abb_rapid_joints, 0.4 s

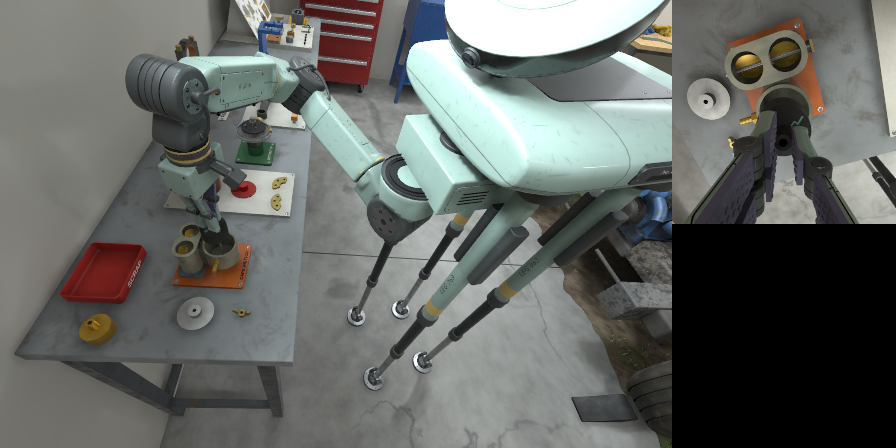R joints 63 111 -61 109 -60 108 -91, 616 -17 1051, 0 0 -100, -54 -84 0, 11. Torso joints 605. Base. Camera 529 386 1500, -24 -60 -77, -96 25 11
MoveAbsJ [62.8,110.7,-61.2,108.8,-59.7,108.3,-91.0], vmax, fine, tool0;
g_MoveTo 11.5;
Set_torso [605.5];
Set_base [0.0,0.0,0.0];

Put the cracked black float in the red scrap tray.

MoveAbsJ [54.2,113.1,-66.5,92.2,-64.4,110.6,-99.8], vmax, fine, tool0;
g_MoveTo 8.0;
Set_base [-0.1,0.0,0.0];
